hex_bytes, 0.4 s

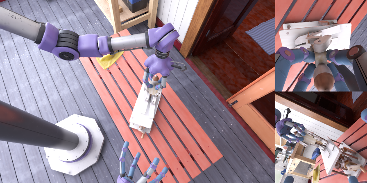R 37 790 12, 50 5 86, -32 94 13, 195, tips 0 -110 179, 109 0 179, 0 110 179, -110 0 179. L 88 745 367, -9 95 -31, 42 -25 -87, 26, tips 0 23 178, 23 -5 176, 3 -23 177, -22 3 177. Camera 1054, 0 92 40, 100 0 0

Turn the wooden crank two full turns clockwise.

8028027FC8008008000008008008008008008008008008008008008007FE8097BE800800800D147E690F86F90878886986C6EE8766ED86A884
